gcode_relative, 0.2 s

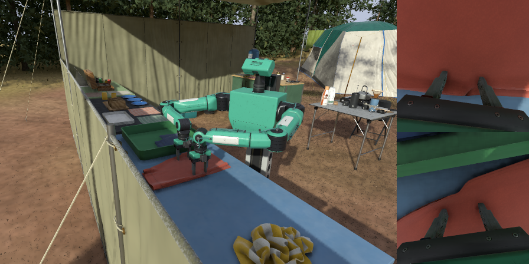R 530 -249 17, 1 1 -100, -91 41 0, 62. L 614 -70 17, 1 1 -100, -91 42 0, 62. Base. Camera 1581 569 670, -78 -53 -34, -57 82 3

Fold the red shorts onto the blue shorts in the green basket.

T1 G91 G1 X0.0 Y-0.1 Z-1.4 A0.0 B0.0 C0.0 S57.4
T2 G91 G1 X0.1 Y0.0 Z0.0 A0.2 B0.5 C0.1 S56.9
